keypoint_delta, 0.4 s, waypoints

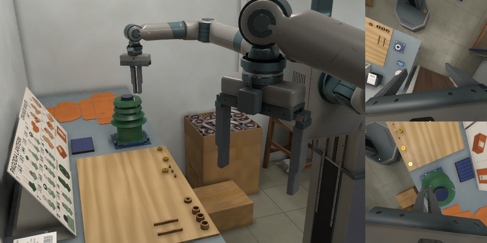R -214 510 1640, 0 100 -1, -97 1 23, 11. L 121 332 577, 0 100 0, 75 0 -66, 128. Base. Camera 770, -1 38 93, 100 2 0

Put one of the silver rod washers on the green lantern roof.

R456500581495500504503500501 L500500500499499501499499501 B500500500
